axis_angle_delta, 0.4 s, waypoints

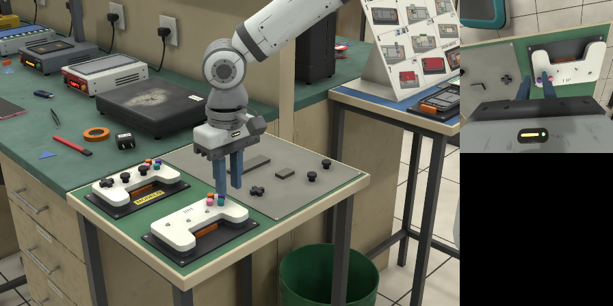R 389 524 62, 0 0 -100, -15 99 0, 24. Camera -395 972 569, 78 -45 -44, -51 -86 -3

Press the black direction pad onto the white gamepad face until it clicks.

position: 3.1 -7.4 -1.6; rotation: 0.01 0.00 -1.00 12.0; gripper: 3.8
